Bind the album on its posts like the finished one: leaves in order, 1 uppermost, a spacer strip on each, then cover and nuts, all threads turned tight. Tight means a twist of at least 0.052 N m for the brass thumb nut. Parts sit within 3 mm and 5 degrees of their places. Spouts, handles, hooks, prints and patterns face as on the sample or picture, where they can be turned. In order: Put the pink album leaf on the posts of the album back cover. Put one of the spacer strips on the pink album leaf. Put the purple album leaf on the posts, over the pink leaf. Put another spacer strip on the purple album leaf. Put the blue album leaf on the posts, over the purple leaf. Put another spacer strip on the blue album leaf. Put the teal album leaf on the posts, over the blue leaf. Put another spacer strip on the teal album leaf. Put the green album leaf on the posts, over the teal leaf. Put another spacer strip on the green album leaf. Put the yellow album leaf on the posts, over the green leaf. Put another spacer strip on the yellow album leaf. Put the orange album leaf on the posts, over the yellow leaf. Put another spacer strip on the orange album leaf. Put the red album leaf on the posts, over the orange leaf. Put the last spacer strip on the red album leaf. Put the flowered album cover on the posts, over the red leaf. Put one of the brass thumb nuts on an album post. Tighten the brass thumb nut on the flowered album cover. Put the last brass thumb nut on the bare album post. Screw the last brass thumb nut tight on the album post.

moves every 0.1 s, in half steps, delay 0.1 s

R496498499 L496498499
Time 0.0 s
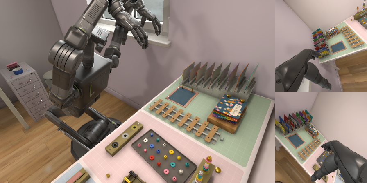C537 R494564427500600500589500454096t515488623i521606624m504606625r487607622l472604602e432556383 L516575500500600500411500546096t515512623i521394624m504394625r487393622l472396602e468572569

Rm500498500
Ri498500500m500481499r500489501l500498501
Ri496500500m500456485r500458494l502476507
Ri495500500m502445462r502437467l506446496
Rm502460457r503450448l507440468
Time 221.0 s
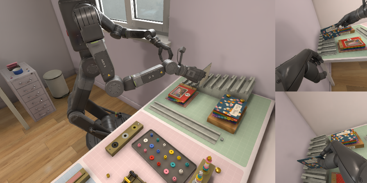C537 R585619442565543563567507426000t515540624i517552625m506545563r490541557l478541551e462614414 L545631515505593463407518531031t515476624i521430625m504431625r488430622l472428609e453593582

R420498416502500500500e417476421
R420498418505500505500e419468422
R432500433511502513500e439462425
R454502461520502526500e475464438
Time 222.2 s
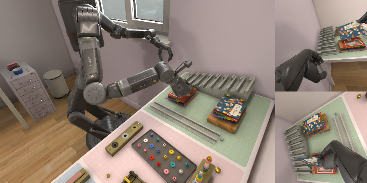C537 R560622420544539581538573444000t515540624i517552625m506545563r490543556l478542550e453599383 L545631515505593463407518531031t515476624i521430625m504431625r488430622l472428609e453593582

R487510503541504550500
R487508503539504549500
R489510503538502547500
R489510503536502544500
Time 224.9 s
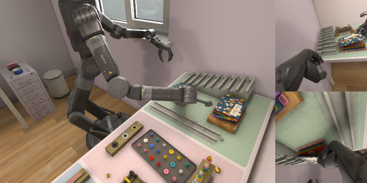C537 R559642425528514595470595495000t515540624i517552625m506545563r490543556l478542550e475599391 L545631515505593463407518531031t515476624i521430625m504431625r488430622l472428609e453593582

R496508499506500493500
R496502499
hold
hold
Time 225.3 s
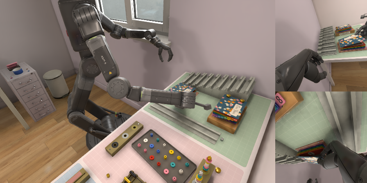C537 R559644425528509596474597499000t515540624i517552625m506545563r490543556l478542550e474600392 L545631515505593463407518531031t515476624i521430625m504431625r488430622l472428609e453593582

R500496502t502509497i501493498 L487498511
Rt501503499i501498499 L477498519
R498494501497500503500t500499500i500500499 L471500526
R496492499495500505500t500498500i500501500 L471500524
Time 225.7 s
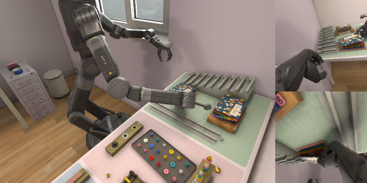C537 R559644425528509596474597499000t515540624i517553626m506545563r490543556l478542550e475600392 L543631516505593463407518531031t515476624i521430625m504431625r488430622l472428609e451593583

R488492491495500505500t500498500i499501500 L471500524
R478494480495500505500t500498500i499502500 L473498524
R472494472492500506500t500495500i499506500m500500502r500499501l500499501 L473498524
R472486472492500506500t500494500i499508500m500499505r500499502l501497503 L471498524
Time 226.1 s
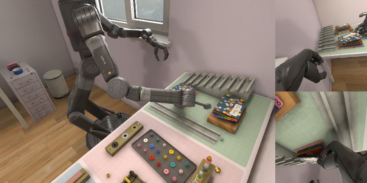C537 R557643423528513595470595495000t515537624i516555625m506545563r490543556l478542550e473599390 L538631521505593463406518531031t515476624i521430625m504431625r488430622l472428609e446593588

R468468471489498510500m500499504r500498506l500499504 L471500526
R469450469485496511500t500497500m500498505r500499504l500499503 L471500524
R475446469478488505500i500502500m500498504r500497504l501499505 L471500524
R482456473472478495500m500499504r500498503l501499504 L473500524
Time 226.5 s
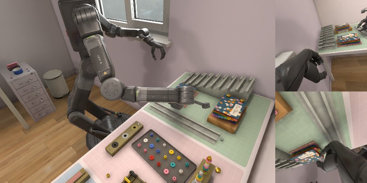C537 R551638417526522594465593488006t514531624i515562625m506543568r490541561l478540554e469596384 L532631525505593463407518531031t515476624i521430625m504431625r488430622l472428609e440593592

R491470479467468485500r500499503l501500504 L473498524
R500480484464460479500m500501502l500500502 L473500524
R503484486463454474500r500501501 L473500524
R503486488463454474500m500501502r500501501 L476500523
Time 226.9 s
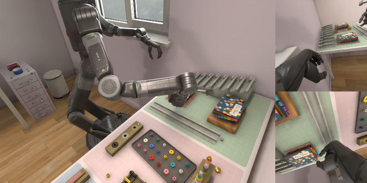C537 R549633412510541590478590461007t515531624i516563625m506542572r490539564l479539559e470590378 L527632530505593463407518531031t515476624i521430625m504431625r488430622l472428609e435592596

R501486488461456474500r500501501 L483498516
R501486488461456474500r500501501 L492498506
R501486488461454474500
R501486490461454474500e495464472
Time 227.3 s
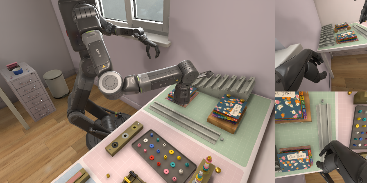C537 R549631408493563577510577437007t515531624i516563625m507543574r490540565l479539559e471584373 L524632533505593463407518531031t515476624i521430625m504431625r488430622l472428609e431591599

R499486489463456474500
R498486491463456474500
R498488491463456474500
R498486491462454472500
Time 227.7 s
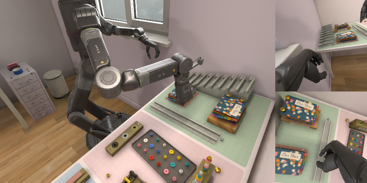C537 R548630405485583554544554428007t515531624i516563625m507543574r490540566l479539559e470577368 L524632533505593463407518531031t515476624i521430625m504431625r488430622l472428609e432591599

R496488491464456472500
R494488490463456474500
R494490490465458475500
R496490493465460477500
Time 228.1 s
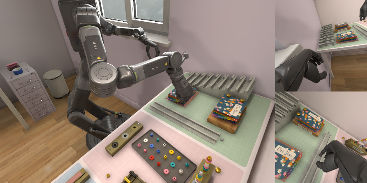C537 R548628402490596526573525437007t515531624i516563625m507543574r490540566l479539559e467570363 L524632533505593463407518531031t515476624i521430625m504431625r488430622l472428609e432591599

R495492495470464480500
R497492495476470481500
R497494497483478487500
R499496498486486490500
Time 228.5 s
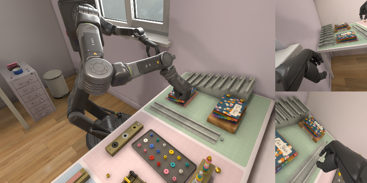C537 R548627399501600504589501455007t515531624i516563625m507543574r490541566l479539559e464565360 L524632533505593463407518531031t515476624i521430625m504431625r488430622l472428609e432591599

R498498500493492494500
L500500502
R500498502500500500500
hold
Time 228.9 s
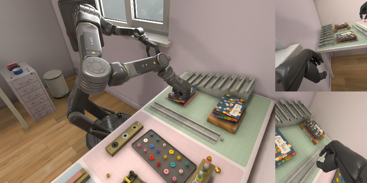C537 R548627398506600499592494462007t515531624i516563625m507543574r490541566l479539559e462563359 L524632533505593463407518531031t515476624i521430625m504431625r488430622l472428609e432591599

hold
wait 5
Rt500498501i499502501
Rt500490502i499512502
Rt500475502i499527501
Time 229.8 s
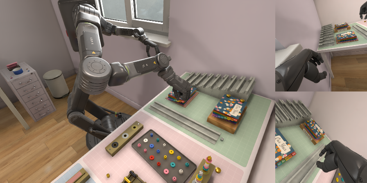C537 R548627398505600498592495461008t514530624i515564626m507543574r490540566l479539559e462563359 L524632533505593463407518531031t515476624i521430625m504431625r488430622l472428609e432591599

Rt501465499i500535498
Rt501468497i501529497
hold
hold
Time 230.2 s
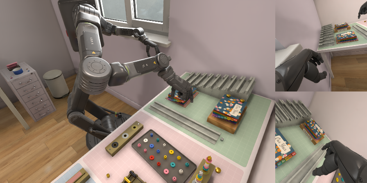C537 R548627398505600498592495461060t515496625i515600625m507543574r490540566l479539559e462563359 L524632533505593463407518531031t515476624i521430625m504431625r488430622l472428609e432591599

hold
hold
B502496500
B508486499
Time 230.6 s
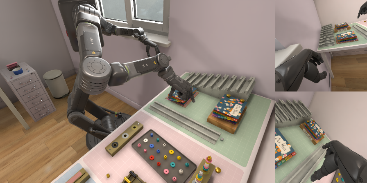C537 R548627398505600498592495461070t515488623i516604624m507543574r490540566l479539559e462563359 L524632533505593463407518531031t515476624i521430625m504431625r488430622l472428609e432591599

L502500500 B517473499
B524462498
B527457498
B526458498
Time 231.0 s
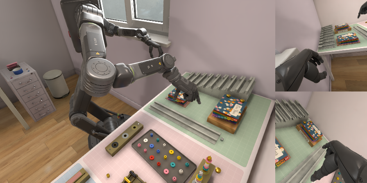C537 R555626391506600498592494461070t515488623i516604624m507543574r490540566l479539559e471564352 L532632526506592462407518531031t515476624i521430625m504431625r488430622l472428609e441591591

B520467499
B512480499
hold
hold
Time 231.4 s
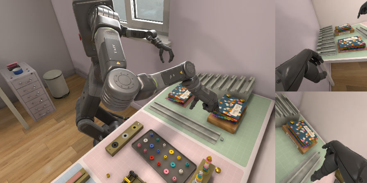C537 R570628378505600499592495461070t515488623i516604624m507543574r490541566l479539559e483563340 L547632512504593463407517532031t515476624i521430625m504431625r488430622l472428609e454590580

R492492506
hold
hold
hold
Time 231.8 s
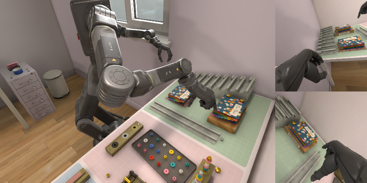C537 R567626380506600498592494461070t515488623i516604624m507543574r490541566l479539559e482563341 L544632515505593462407518531031t515476624i521430625m504431625r488430622l472428609e453591581

hold
hold
hold
hold
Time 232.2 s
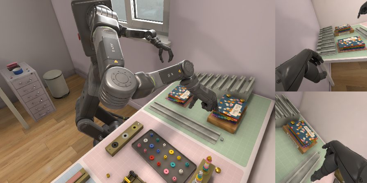C537 R569627379505600499592495461070t515488623i516604624m507543574r490541566l479539559e483563341 L546632513505593463407518532031t515476624i521430625m504431625r488430622l472428609e454591580

hold
hold
hold
hold
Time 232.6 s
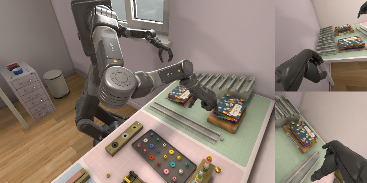C537 R568627379505600498592495461070t515488623i516604624m507543574r490541566l479539559e482563341 L545632514505593463407518532031t515476624i521430625m504431625r488430622l472428609e454591580

hold
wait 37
R478496490500506500500t500510501i500495501
R454494478500512502500t500515501i500489501
R426494465500520502500t500514499i500488501
